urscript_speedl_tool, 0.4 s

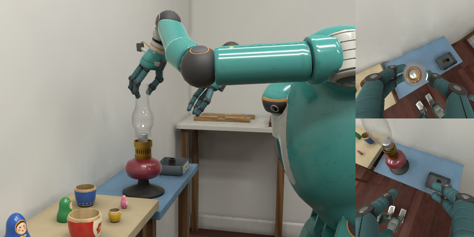R 62 191 1478, -52 85 -9, -19 -1 98, 69, tips 0 -44 145, 12 42 146, -12 43 146. L -109 113 1340, -35 86 37, 70 -2 72, 34, tips 0 27 146, 12 -24 146, -12 -25 146. Base. Camera 441, 0 15 99, 100 0 0

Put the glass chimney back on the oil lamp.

speedl(in_tool([0.000, 0.000, 0.000, 0.00, 0.00, 0.00]), a=5) # right
rq_move(113) # right
set_thumb([0.000, 0.000, 0.000]) # right
set_index([0.000, 0.000, 0.000]) # right
set_middle([0.000, 0.000, 0.000]) # right
speedl(in_tool([-0.023, -0.001, 0.039, -0.01, -0.01, 0.00]), a=5) # left
rq_move(215) # left
set_thumb([0.000, 0.000, 0.000]) # left
set_index([0.000, 0.000, 0.000]) # left
set_middle([0.000, 0.000, 0.000]) # left
set_base([0.000, 0.000, 0.000])
